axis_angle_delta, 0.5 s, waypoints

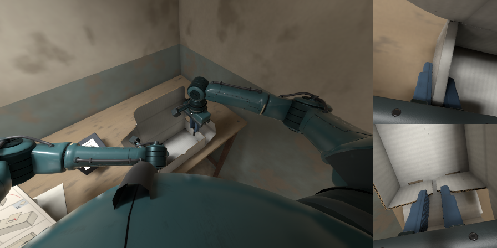R 474 -153 77, 2 2 -100, 91 41 2, 18. L 398 57 24, 44 20 -88, 42 -91 1, 9. Base. Camera 98 -19 592, 61 -16 -78, -25 -97 0

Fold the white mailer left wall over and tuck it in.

right position: -0.1 -0.2 -1.3; rotation: -0.28 0.96 -0.03 1.0; gripper: 2.0
left position: 0.1 0.9 -2.1; rotation: 0.66 -0.75 -0.02 2.1; gripper: 0.9
base: 0.0 0.0 0.0
